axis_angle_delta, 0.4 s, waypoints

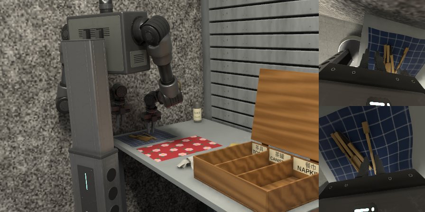R 422 74 42, 10 19 -98, 91 -42 1, 18. L 311 211 96, 6 13 -99, 90 -43 0, 16. Base. Camera -1256 -1229 639, 79 58 -21, 58 -81 -6

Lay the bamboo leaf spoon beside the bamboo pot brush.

right position: -1.2 0.5 0.0; rotation: -0.88 0.48 -0.03 3.3; gripper: 5.8
left position: 0.0 0.0 0.0
